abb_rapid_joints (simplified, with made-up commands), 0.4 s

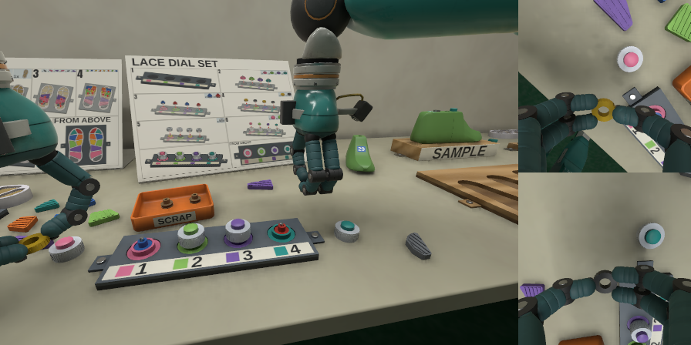R joints 81 56 -65 99 84 -89 -115, 485 -180 902, 0 -1 -100, -100 9 0, 15, tips 0 -18 129, 12 15 131, -12 14 130. L joints 83 57 -68 112 -95 87 26, 424 144 905, 0 -1 -100, 69 -72 1, 14, tips 0 17 129, 12 -15 131, -12 -15 131. Torso joints 468. Base. Head -15 22. Camera 197 -24 1055, 90 -24 -37, -26 -97 0
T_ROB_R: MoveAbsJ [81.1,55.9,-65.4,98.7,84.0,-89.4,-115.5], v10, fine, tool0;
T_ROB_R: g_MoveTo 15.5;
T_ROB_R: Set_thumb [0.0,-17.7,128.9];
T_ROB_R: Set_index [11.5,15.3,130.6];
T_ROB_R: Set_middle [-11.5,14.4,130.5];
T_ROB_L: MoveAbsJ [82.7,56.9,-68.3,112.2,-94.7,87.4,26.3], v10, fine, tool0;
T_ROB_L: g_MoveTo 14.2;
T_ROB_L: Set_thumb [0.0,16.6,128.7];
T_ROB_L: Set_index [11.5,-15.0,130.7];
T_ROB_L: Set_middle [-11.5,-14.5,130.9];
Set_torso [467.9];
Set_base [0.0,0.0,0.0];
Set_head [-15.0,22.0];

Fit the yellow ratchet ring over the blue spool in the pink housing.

T_ROB_R: MoveAbsJ [82.6,51.3,-65.6,106.9,83.6,-91.8,-102.9], v200, fine, tool0;
T_ROB_R: g_MoveTo 1.0;
T_ROB_R: Set_thumb [0.0,-14.5,127.6];
T_ROB_R: Set_index [11.5,12.3,128.6];
T_ROB_R: Set_middle [-11.5,11.3,128.7];
T_ROB_L: MoveAbsJ [87.7,42.8,-69.5,100.1,-95.4,89.4,28.7], v300, fine, tool0;
T_ROB_L: g_MoveTo 0.1;
T_ROB_L: Set_thumb [0.0,12.8,126.9];
T_ROB_L: Set_index [11.5,-10.0,127.7];
T_ROB_L: Set_middle [-11.5,-9.5,127.9];
Set_head [-15.1,22.0];
